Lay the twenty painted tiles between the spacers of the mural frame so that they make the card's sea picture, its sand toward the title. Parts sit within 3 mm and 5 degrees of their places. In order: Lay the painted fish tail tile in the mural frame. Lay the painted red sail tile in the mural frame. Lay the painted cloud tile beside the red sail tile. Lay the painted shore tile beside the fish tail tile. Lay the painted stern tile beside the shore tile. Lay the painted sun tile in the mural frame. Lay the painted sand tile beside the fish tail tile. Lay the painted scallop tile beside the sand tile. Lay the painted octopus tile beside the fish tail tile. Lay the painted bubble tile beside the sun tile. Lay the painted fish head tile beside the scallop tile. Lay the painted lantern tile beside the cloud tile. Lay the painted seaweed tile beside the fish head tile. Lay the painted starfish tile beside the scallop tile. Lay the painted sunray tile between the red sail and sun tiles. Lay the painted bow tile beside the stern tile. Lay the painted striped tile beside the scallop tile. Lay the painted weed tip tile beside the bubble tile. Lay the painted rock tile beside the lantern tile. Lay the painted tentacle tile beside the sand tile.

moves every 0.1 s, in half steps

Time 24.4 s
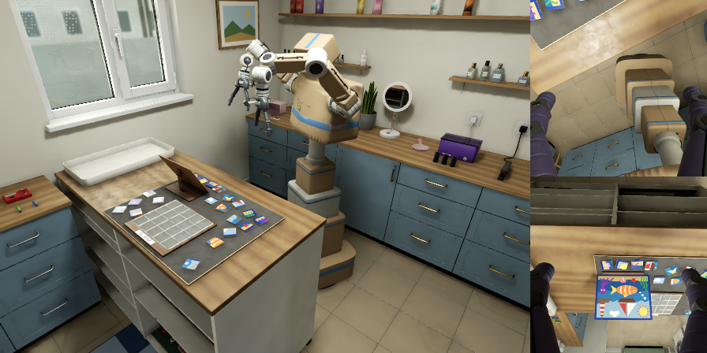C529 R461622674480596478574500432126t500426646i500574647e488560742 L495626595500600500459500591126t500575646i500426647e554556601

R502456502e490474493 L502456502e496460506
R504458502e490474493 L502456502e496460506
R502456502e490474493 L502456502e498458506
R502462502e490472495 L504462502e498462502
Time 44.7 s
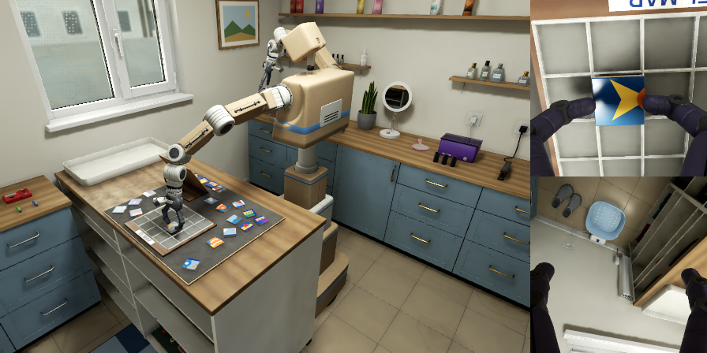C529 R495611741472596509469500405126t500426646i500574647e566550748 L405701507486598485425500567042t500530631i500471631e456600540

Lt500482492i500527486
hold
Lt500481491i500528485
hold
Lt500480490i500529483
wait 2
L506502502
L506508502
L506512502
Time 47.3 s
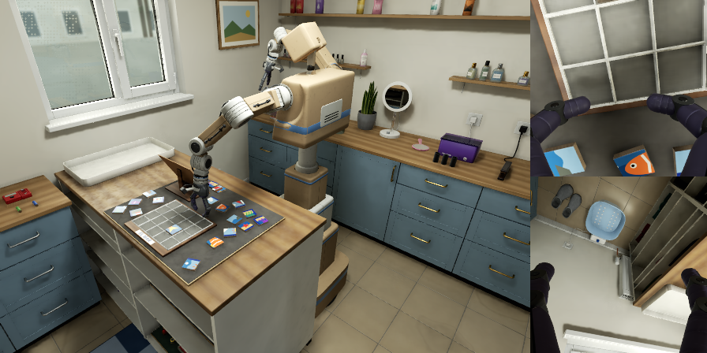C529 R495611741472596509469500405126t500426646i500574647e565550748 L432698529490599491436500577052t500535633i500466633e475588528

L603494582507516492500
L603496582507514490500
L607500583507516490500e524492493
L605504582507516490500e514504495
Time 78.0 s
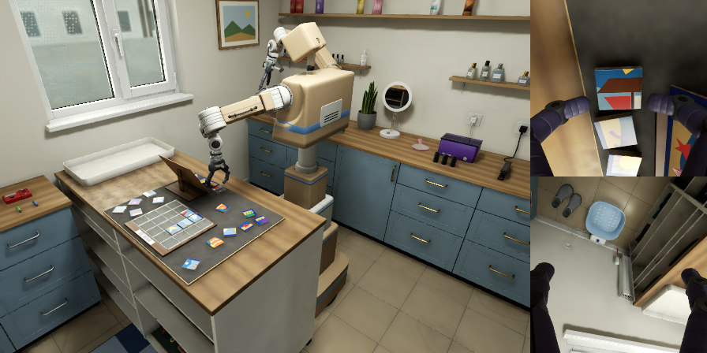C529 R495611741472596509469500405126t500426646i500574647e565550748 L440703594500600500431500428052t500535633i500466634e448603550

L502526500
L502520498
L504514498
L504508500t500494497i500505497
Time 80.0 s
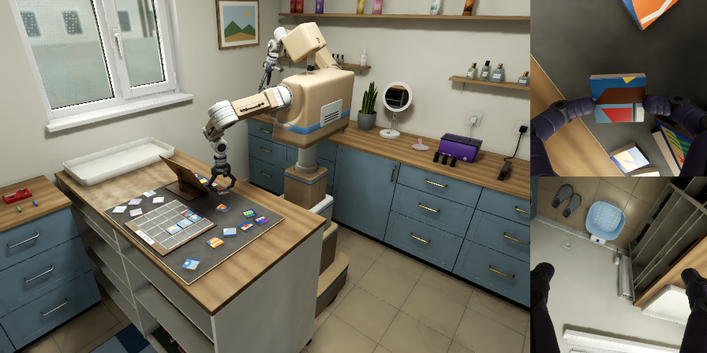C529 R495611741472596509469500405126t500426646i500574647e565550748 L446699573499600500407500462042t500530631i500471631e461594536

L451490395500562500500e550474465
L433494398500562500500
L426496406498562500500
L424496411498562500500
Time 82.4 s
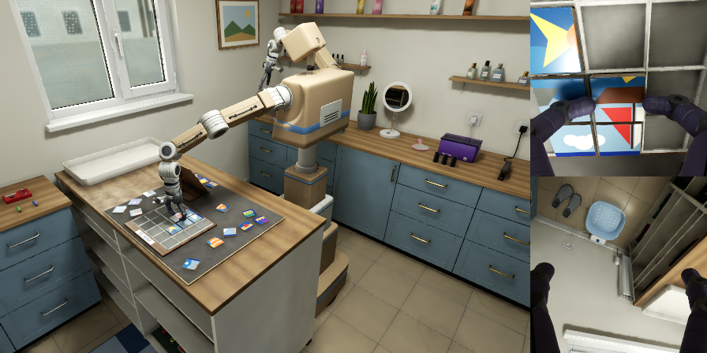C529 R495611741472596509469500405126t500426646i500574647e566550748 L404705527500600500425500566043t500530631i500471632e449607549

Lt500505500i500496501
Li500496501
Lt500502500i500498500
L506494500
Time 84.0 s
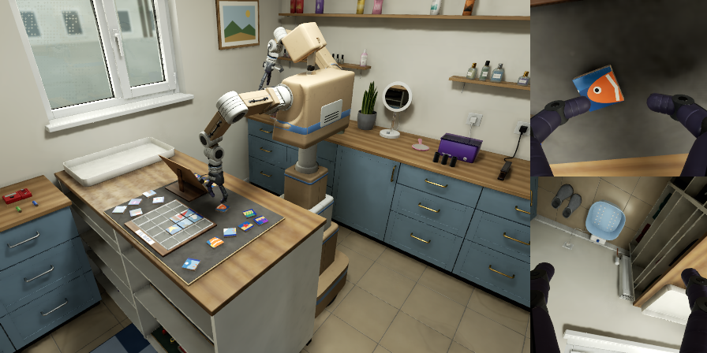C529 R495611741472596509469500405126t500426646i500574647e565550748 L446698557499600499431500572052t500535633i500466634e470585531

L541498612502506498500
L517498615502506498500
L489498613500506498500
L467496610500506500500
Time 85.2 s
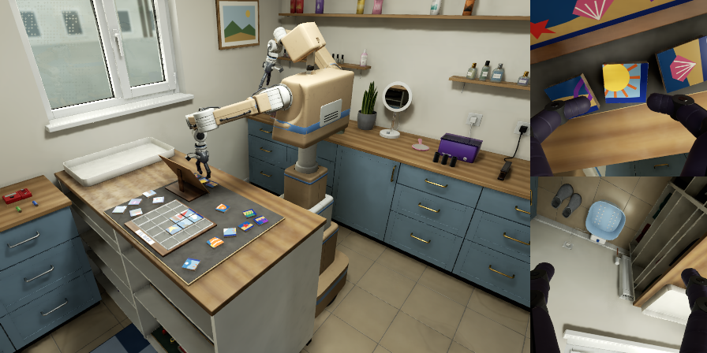C529 R495611741472596509469500405126t500426646i500574647e565550748 L417701616501600500440501580052t500535633i500466634e438610571

hold
L500500500
hold
hold
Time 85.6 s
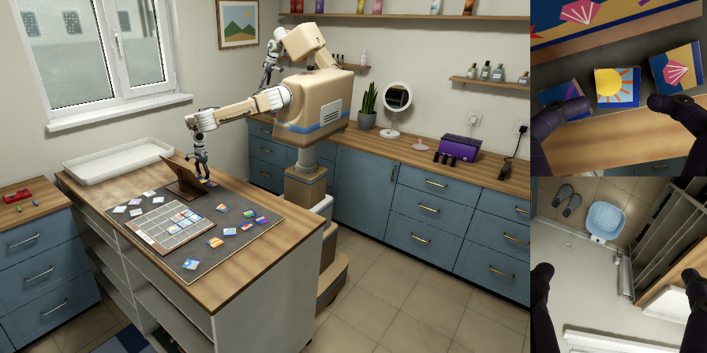C529 R495611741472596509469500405126t500426646i500574647e566550748 L416702616500600500440500580052t500535633i500466634e437611573

L502510498500502500500
L504522496
L504524498
L504520500
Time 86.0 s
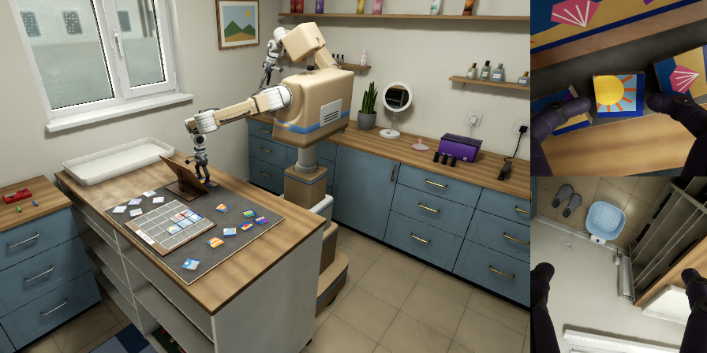C529 R495611741472596509469500405126t500426646i500574647e565550748 L416706616500600500441500581052t500535633i500466634e437612574

L504514500
L502506500t500494497i500505497
hold
hold
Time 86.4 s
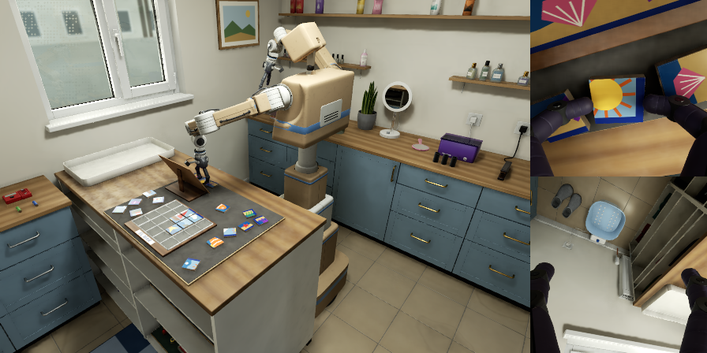C529 R495611741472596509469500405126t500426646i500574647e565550748 L416708616500600500441500581045t500530631i500469631e438613574

L504498500t500500501i500503499
Lt500500501i500504499
L502494500t500499499i500505498
L502490500t500498498i500505498
L502482500t500497498
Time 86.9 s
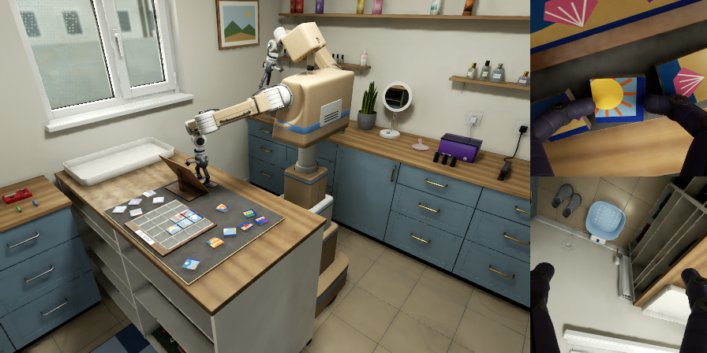C529 R495611741472596509469500405126t500426646i500574647e565550748 L416708616500600500441500581043t500531630i500471630e438613574

L506474500t500495498i500506499
L517470491t500494498i500507498
L535468478500498500500i500508498
L563470452500496500500t500493498i500510497
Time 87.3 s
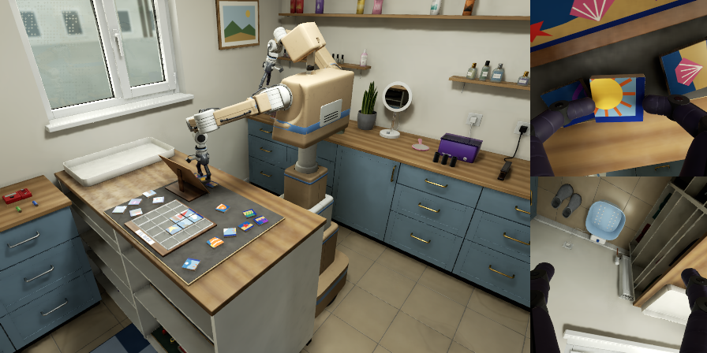C529 R495611741472596509469500405126t500426646i500574647e565550748 L419702614500600500440500580043t500530630i500471631e438610569

L586474429500494500500i500511497
L591480412500494500500t500492497i500512496
L582484405500494498500
L572490395500494498500t500492497i500514495
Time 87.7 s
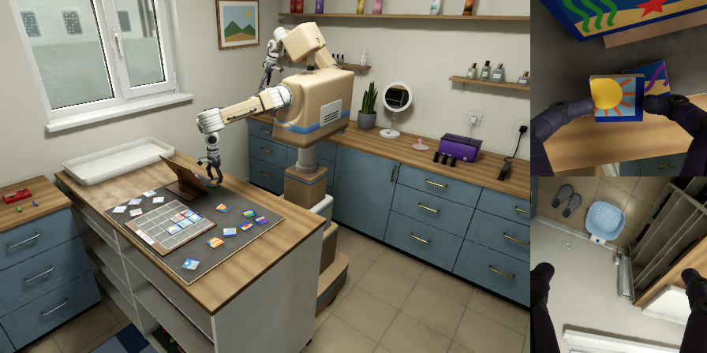C529 R495611741472596509469500405126t500426646i500574647e565550748 L437698596499600500437499578043t500530630i500470631e448603550

L559494390500494498500
L543496383500494498500t500490496i500515494
L527496380500494500500i500516493e571442443
L503498382500494500500e565454456
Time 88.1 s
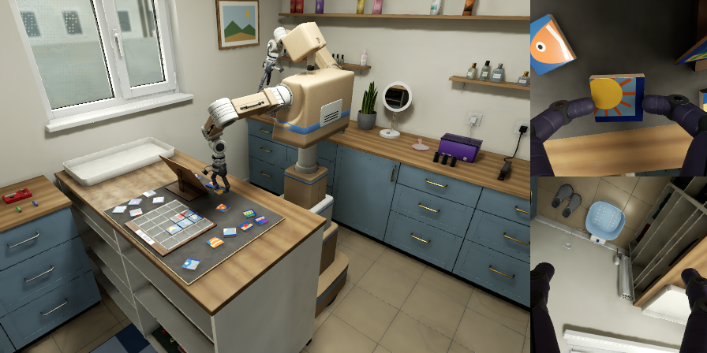C529 R495611741472596509469500405126t500426646i500574647e565550748 L446698571500600500433500575043t500530630i500471631e463590535

L481498381500494500500t500489495i500518492
L453496393500496500500
L426496406500494500500t500488495i500519492
L402496436500494500500t500487495i500520491
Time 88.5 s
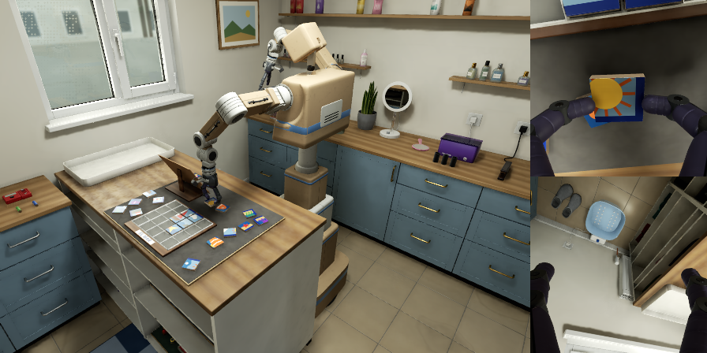C529 R495611741472596509469500405126t500426646i500574647e565550748 L436698548500600500430500572043t500530630i500471631e469586532

L390496467498494500500
L382496497498494502500t500486494i500522490
L379496524498494502500
L385502545498494500500t500485493i500523489
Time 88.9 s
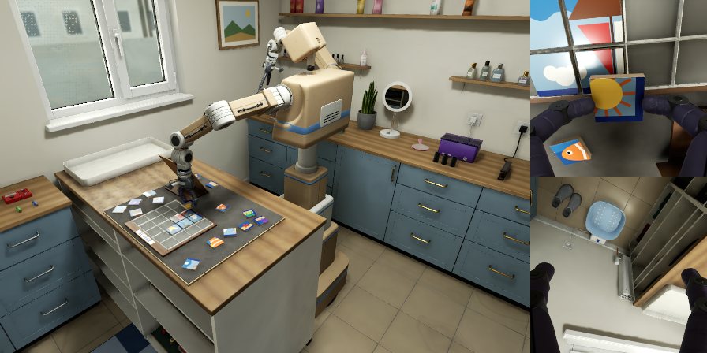C529 R495611741472596509469500405126t500426646i500574647e565550748 L410698545500600501428499569042t500530631i500471631e456596541

L399508558498494500500i500524488
L429512553e436548596
L456510537498498502500t500483492i500526487
L479502517
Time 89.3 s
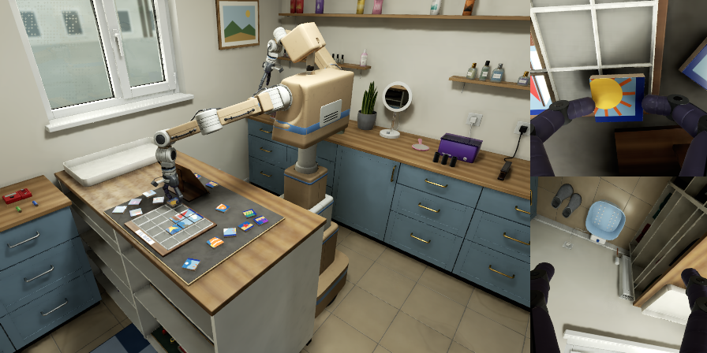C529 R495611741472596509469500405126t500426646i500574647e566550748 L393701555500600501425500567042t500530631i500471631e443607559

Li500527486
hold
Lt500481491i500528485
hold
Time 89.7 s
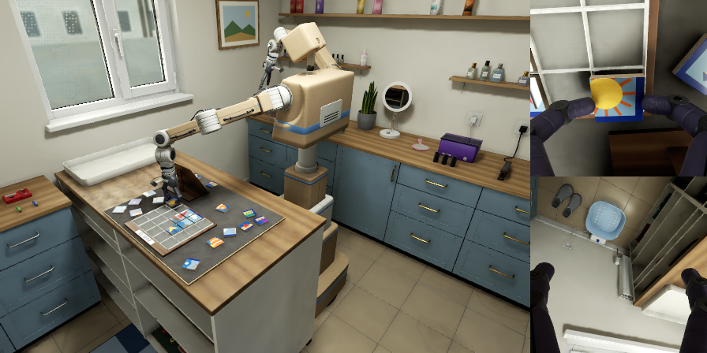C529 R495611741472596509469500405126t500426646i500574647e566550748 L393701555500600500425500567042t500530631i500471631e442608560

Lt500480490i500530484
L506496504
hold
hold
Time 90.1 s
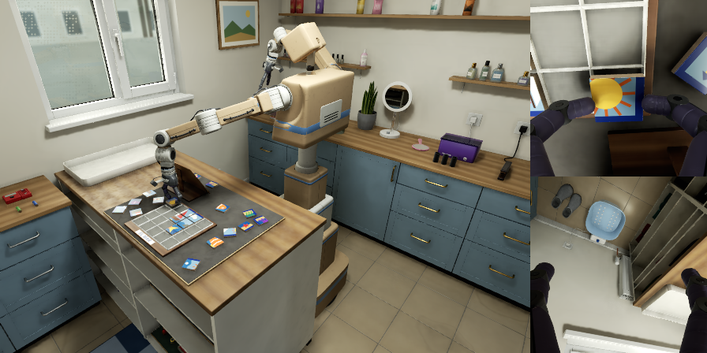C529 R495611741472596509469500405126t500426646i500574647e566550748 L393701556500600500425500567042t500529631i500471631e442608560

hold
L504502502
L504508504
L506512502
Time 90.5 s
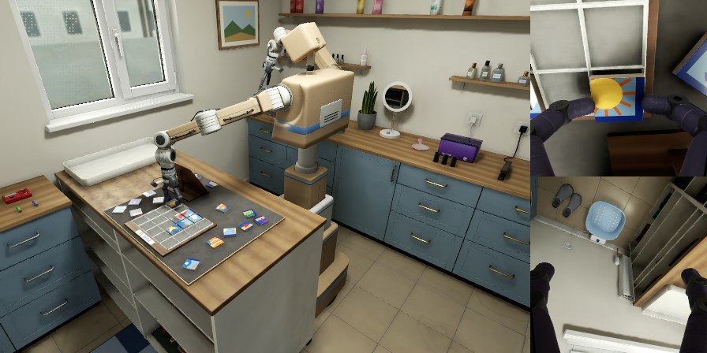C529 R495611741472596509469500405126t500426646i500574647e566550748 L393703556500600500425500567042t500529631i500471631e442608560

L506512502
L504506500
L504502500t500485493i500524489
Lt500495498i500509497
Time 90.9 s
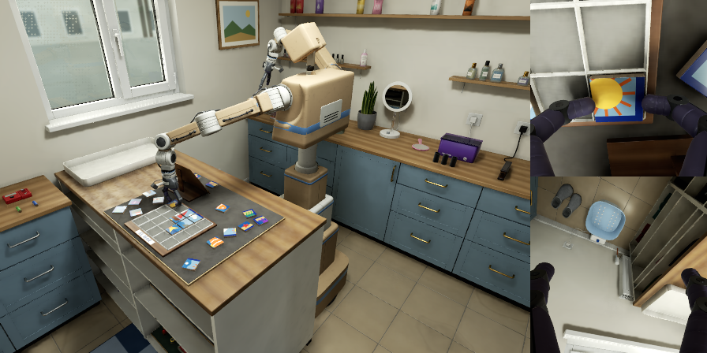C529 R495611741472596509469500405126t500426646i500574647e566550748 L393705556500600500425500567042t500530631i500471631e441610562

Lt500501500i500499500
Lt500503500i500497500
Lt500504500i500495502
Li500497500
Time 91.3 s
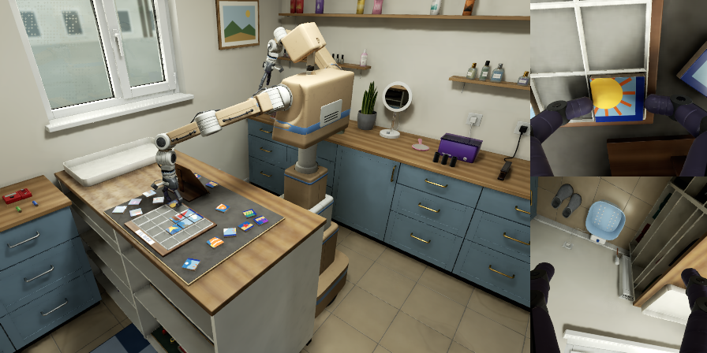C529 R495611741472596509469500405126t500426646i500574647e566550748 L393705556500600500425500567049t500533631i500468632e442610562

hold
L506490502
L508486499500496500500t500501501i500498502
L515480489498486500500
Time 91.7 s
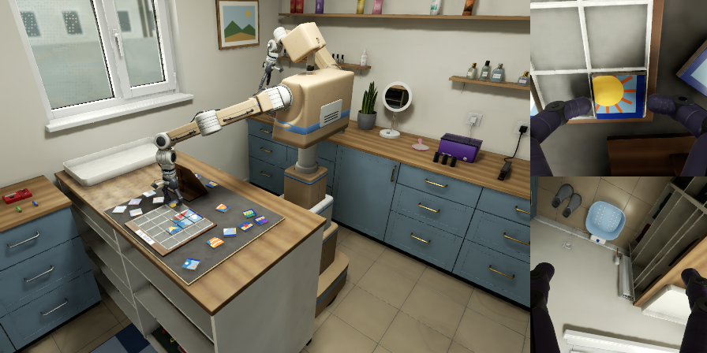C529 R495611741472596509469500405126t500426646i500574647e566550748 L393704555500600500424500565051t500534631i500466633e442609561

L529476476496472502500t500501502i500499502
L555472452496446504500
L578468431494422504500
L591466424496410502500
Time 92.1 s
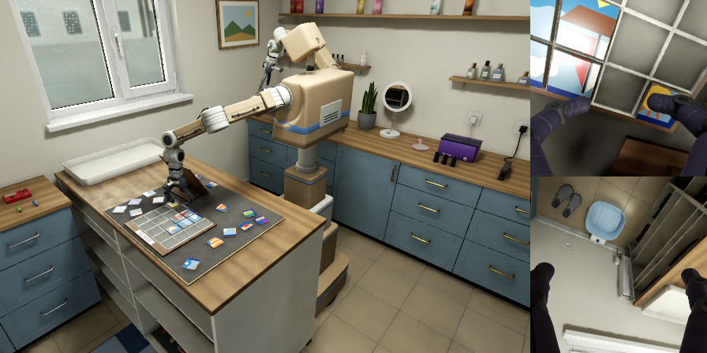C529 R495611741472596509469500405126t500426646i500574647e566550748 L405698543498600495403499525053t500535633i500466634e451601545

L596468432498406500500
L605474453500404498500
L607482479500404494500e556462460
L605488509499402492500
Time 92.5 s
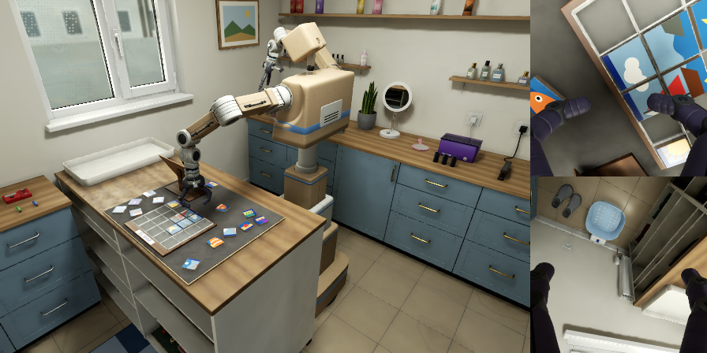C529 R495611741472596509469500405126t500426646i500574647e565550748 L428694535504600494411501454053t500535633i500466634e465588534

L595494538497404488500
L576498565497404486500
L560502588499404482500
L540504602499406480500
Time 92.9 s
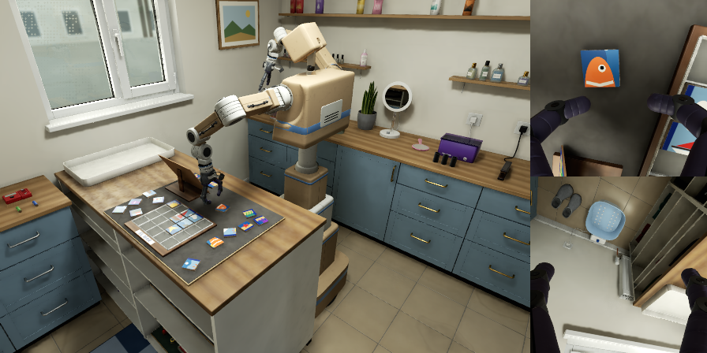C529 R495611741472596509469500405126t500426646i500574647e565550747 L443694551517599500463506407053t500535633i500466634e468588532

L523504611501408478500
L505506616503410478500
L489506619502412476500
L476506622502414476500
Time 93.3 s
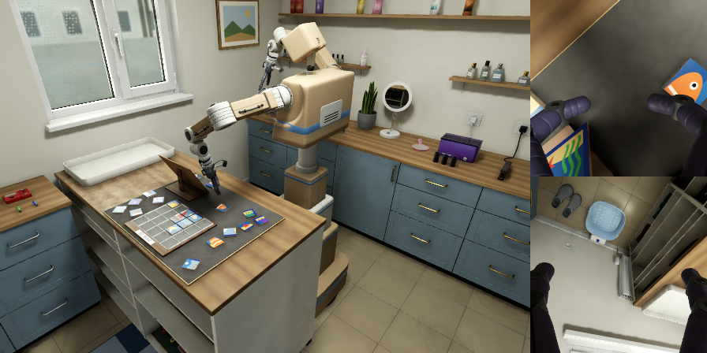C529 R495611741472596509469500405126t500426646i500574647e565550747 L443696576528595516530507405053t500535633i500466634e459595538

L466508622505416478500
L455512621507420478500
L449516617509426479500
L459516587507446486500
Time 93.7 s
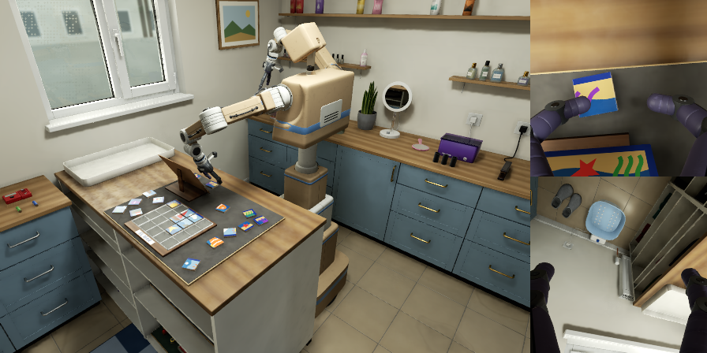C529 R495611741472596509469500405126t500426646i500574647e565550748 L433699602529589536576501435053t500535633i500466634e449603548

L473514554503466492500
L488508525502484498500
hold
hold
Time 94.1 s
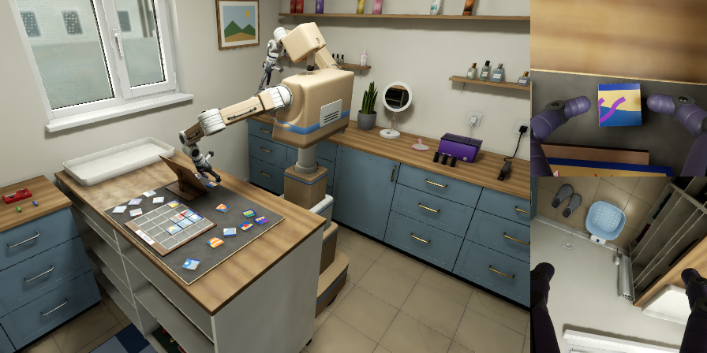C529 R495611741472596509469500405126t500426646i500574647e566550748 L430701607527587540583500444053t500535633i500466634e447605552

hold
L502498500
hold
L502504500
L502518498e489504515
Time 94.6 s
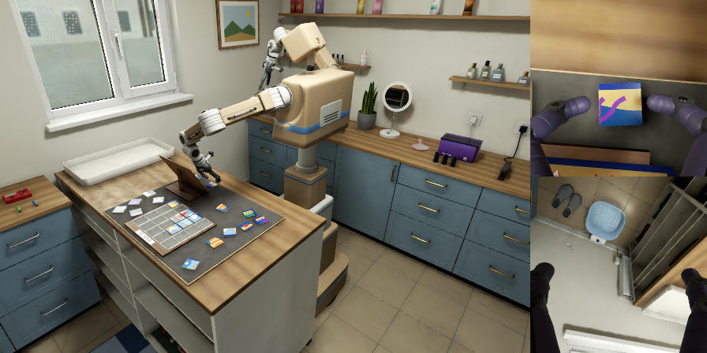C529 R495611741472596509469500405126t500426646i500574647e565550748 L430702607527588540583500444053t500535633i500466634e447606552

L502526498e491508517
L502522500
L504518498
L502510500
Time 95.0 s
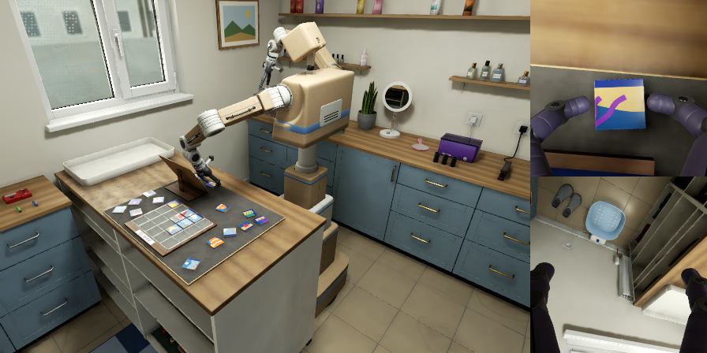C529 R495611741472596509469500405126t500426646i500574647e565550748 L430707607527587540583500444053t500535633i500466634e445607554

L504504500t500494497i500505497
hold
hold
Lt500500501i500504499
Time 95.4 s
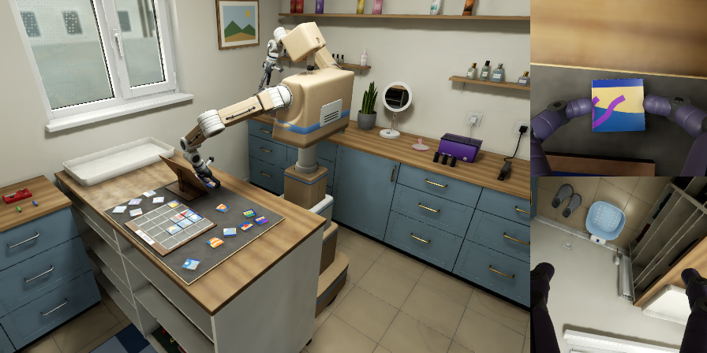C529 R495611741472596509469500405126t500426646i500574647e565550748 L430708607527588540583500444045t500531631i500469631e445608555

Lt500493499i500514496
Lt500496499i500510497
L502496500t500496497i500506497
L502494500t500497497i500504498
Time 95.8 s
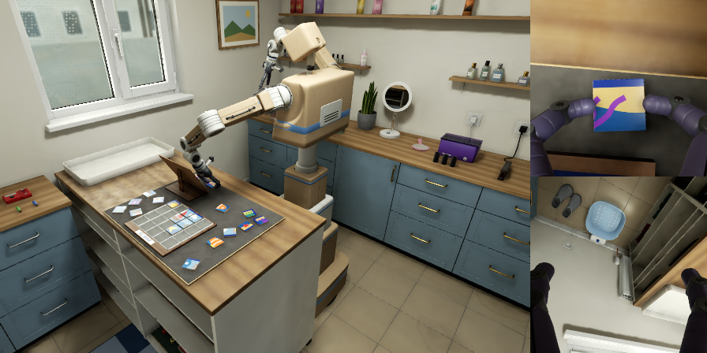C529 R495611741472596509469500405126t500426646i500574647e565550748 L430708607527588540583500444043t500530631i500471631e445608554

L502488500t500497498
L504478502t500494498i500507498
L510472493500506500500
L519468479500516500500t500493498i500509497
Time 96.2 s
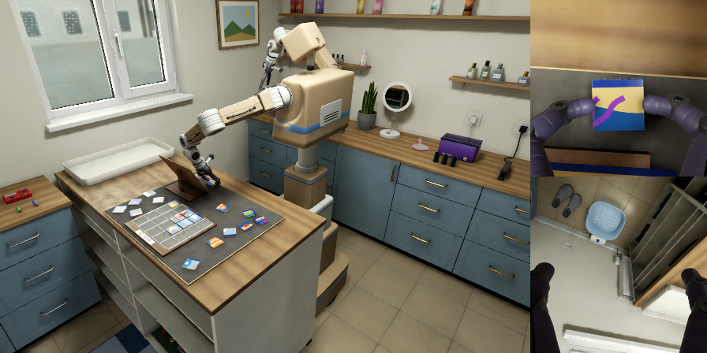C529 R495611741472596509469500405126t500426646i500574647e565550748 L431704605528588539581500441043t500530630i500470631e446606553

L535468456500536500500
L555472424500562500500t500493498i500512496
L568478402500578498500
L568482396498580498500t500492497i500513495
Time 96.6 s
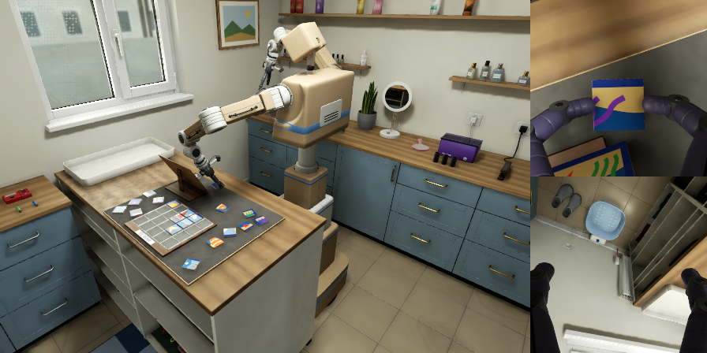C529 R495611741472596509469500405126t500426646i500574647e565550748 L442699588543588523546501411043t500530630i500471631e448603549

L561486392498582498500
L553492388498582498500t500490496i500515494
L543496385498582500500
L533498382498582500500t500489496i500516494
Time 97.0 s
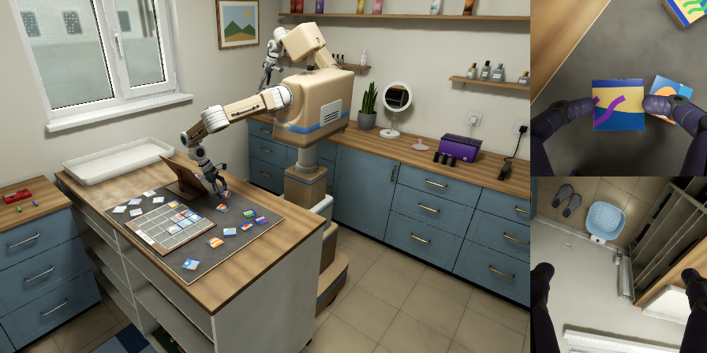C529 R495611741472596509469500405126t500426646i500574647e565550748 L452698563547588494487500401043t500530630i500471631e451601545

L518498375498586498500i500517493
L500496378498582498500
L480496377498584500500t500488495i500519492
L463496384498582502500
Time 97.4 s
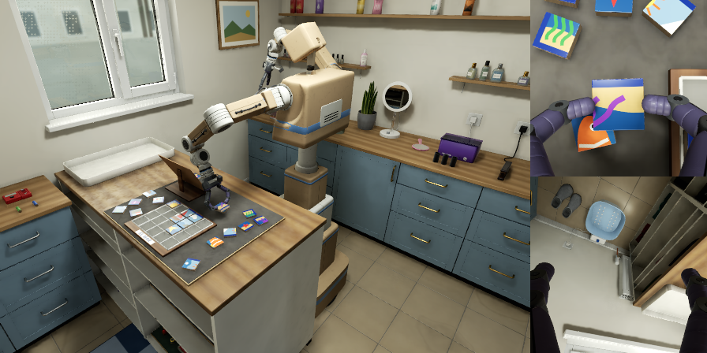C529 R495611741472596509469500405126t500426646i500574647e565550748 L450698536536588468432501427043t500530631i500470631e456598541

L445498393498582502500t500487494i500521491
L430498402498582502500
Re496500496 L418496411498582502500t500486494i500522490e515496487
L409496420498582502500e515496487
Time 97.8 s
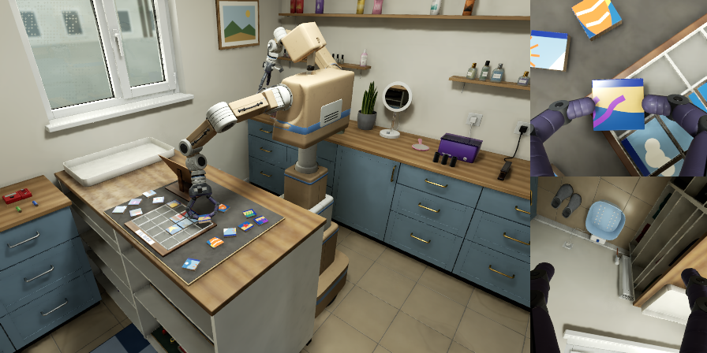C529 R495611741472596509469500405126t500426646i500574647e565550748 L433698515511588453402501479042t500530631i500471631e459596538

L401496430500582502500t500485493i500524489e511494491
L394496435500584502500e506496496
L390498443498582504500t500483492i500525488e498502502
L387502449498582504500e485516513
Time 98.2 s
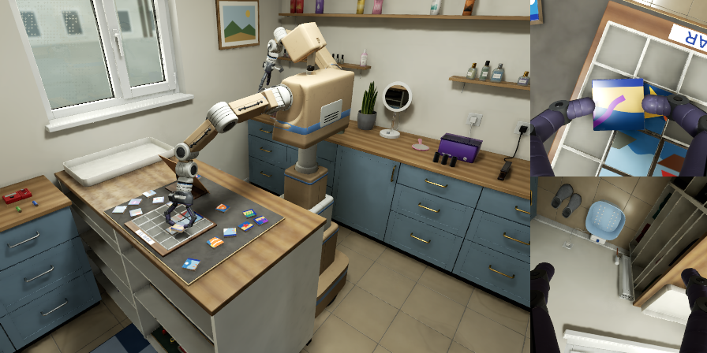C529 R495611741472596509469500405126t500426646i500574647e566550748 L410699501483588455408501538042t500530631i500471631e460596537

L401506460500572504500i500526487
L430508472500552504500t500482491i500527486
L461506486500530504500
Lt500481490i500529485
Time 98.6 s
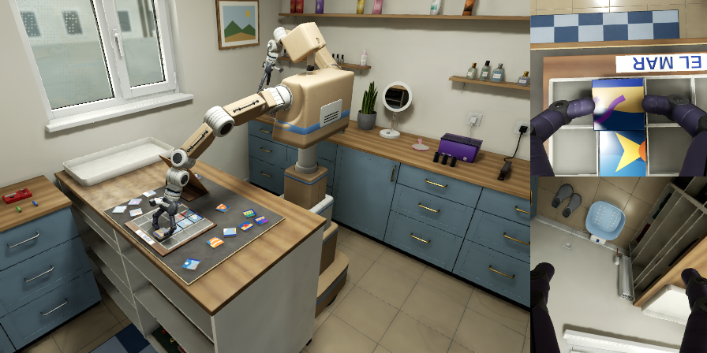C529 R495611741472596509469500405126t500426646i500574647e566550748 L396701496469588464425501566042t500530631i500471631e456601541

hold
L502496500
hold
Lt500484492i500525488
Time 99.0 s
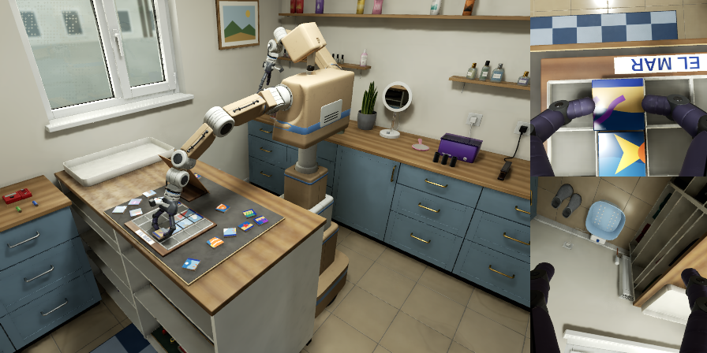C529 R495611741472596509469500405126t500426646i500574647e566550748 L396701496468588464425500566042t500530631i500471631e456601541

L502500502502502506500t500488494i500519492
L502506502505502514500t500490496i500515495
L504508502507502514500
L504508502t500489495i500516493
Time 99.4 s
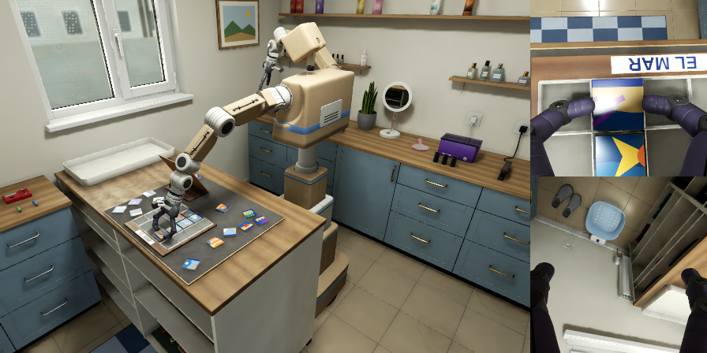C529 R495611741472596509469500405126t500426646i500574647e566550748 L396703497462586467426492567042t500529631i500470631e457601540

L504506502t500490496i500516494
L502502500500500502500i500515494
L504500500t500495498i500508497
Lt500499500i500500501
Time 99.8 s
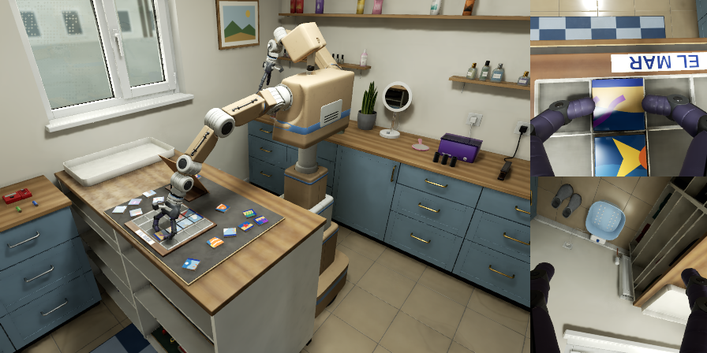C529 R495611741472596509469500405126t500426646i500574647e566550748 L396704497461586467426492567043t500530631i500471631e456602541

Lt500502500i500498500
Lt500504500i500495502
L502498502
Li500498500
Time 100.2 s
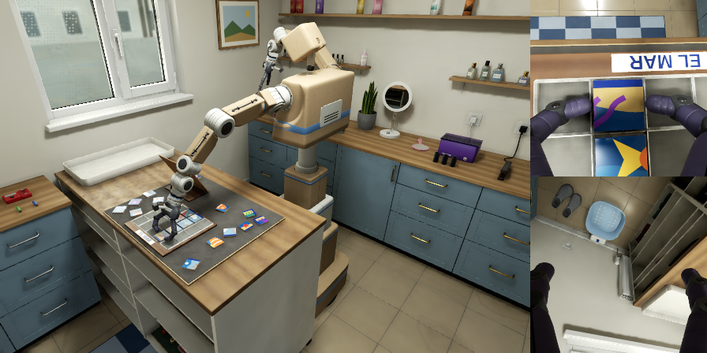C529 R495611741472596509469500405126t500426646i500574647e565550748 L396705497461586467426492567050t500533631i500467633e456602541

L502492502
L502488500i500501499
L510482505502494498500t500501502i500499502
L521478519508486494500
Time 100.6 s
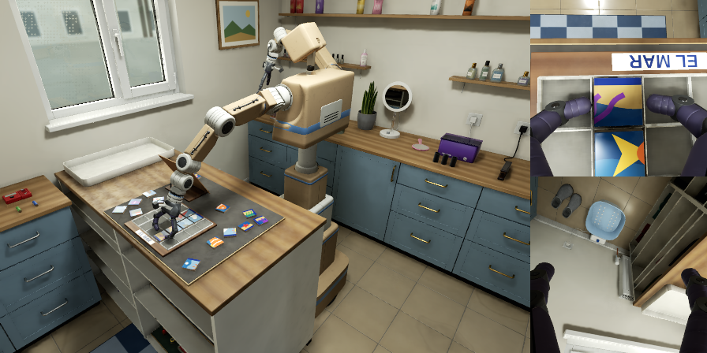C529 R495611741472596509469500405126t500426646i500574647e566550748 L397702497463587467424492564051t500534632i500466633e457601540

L543476539515470487500
L568476566525452480500
L583478583533440480500
L586482589535438482500e525484480
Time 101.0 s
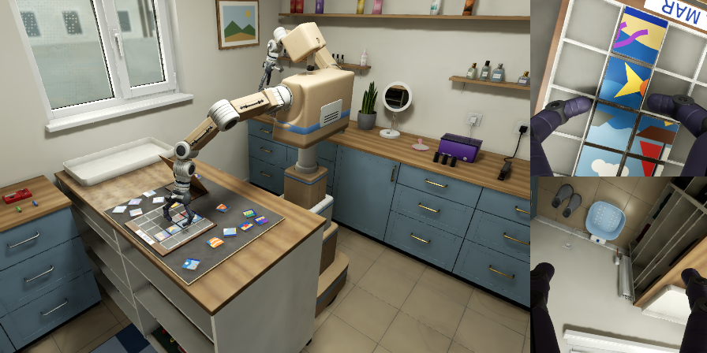C529 R495611741472596509469500405126t500426646i500574647e566550748 L411699512484596476405493532052t500535633i500466634e462593536

L584490591535442486500e529490480
L582494593535444490500e529490482
L580496595534446492500e535488480
L574498598530448496500e541494477
